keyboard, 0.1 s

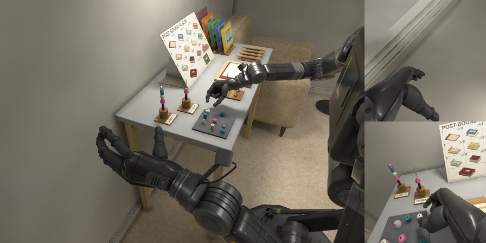R 120 606 861, -52 69 -50, -68 1 73, 15, tips 15 26 124, 15 68 125, 6 43 74, -10 40 66, -21 39 60. L -108 326 360, -41 -5 91, 86 32 40, 96, tips 15 12 123, 21 -106 124, 4 -106 125, -13 -107 122, -28 -104 102. Base. Camera 662, -1 64 77, 100 2 0

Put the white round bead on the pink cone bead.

R> a2 f3 s1
